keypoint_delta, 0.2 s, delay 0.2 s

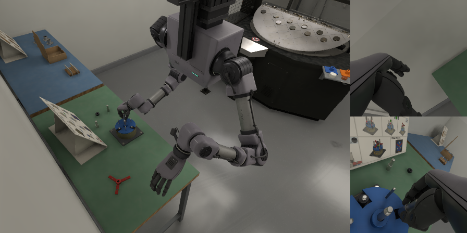R -287 1085 1007, -2 100 1, -88 -2 48, 11, tips 14 33 124, 21 58 125, 5 59 125, -12 41 57, -27 39 52. L 3 784 413, 0 100 0, 74 0 68, 96, tips 15 12 123, 26 -105 124, 5 -106 125, -16 -106 122, -40 -102 103. Base. Camera 1193, 4 72 69, 100 -5 0

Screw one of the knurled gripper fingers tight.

R499500500486500500522500506t502521492i499490496m500488495r500500499l500501499 L500500500500500501500500501 B500500500
